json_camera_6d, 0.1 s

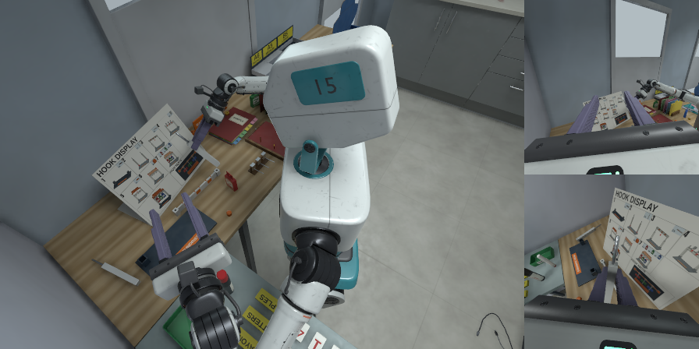R -258 -114 1076, -52 80 29, -34 -51 79, 19. L -187 70 580, -45 -65 61, 87 -48 14, 60. Base. Camera 1012, -5 -61 -79
{"right": {"position": [-0.258, -0.114, 1.076], "rotation": [-0.779, -0.313, -0.544, -0.344, -0.511, 0.787], "gripper": 0.019}, "left": {"position": [-0.187, 0.070, 0.580], "rotation": [-0.203, -0.594, -0.779, 0.868, -0.477, 0.137], "gripper": 0.060}, "base": [0.000, 0.000, 0.000]}

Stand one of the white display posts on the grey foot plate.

{"right": {"position": [-0.265, -0.087, 1.053], "rotation": [-0.686, -0.331, -0.648, -0.464, -0.488, 0.739], "gripper": 0.000}, "left": {"position": [-0.187, 0.070, 0.580], "rotation": [-0.201, -0.592, -0.781, 0.868, -0.477, 0.138], "gripper": 0.060}, "base": [0.000, 0.000, 0.000]}
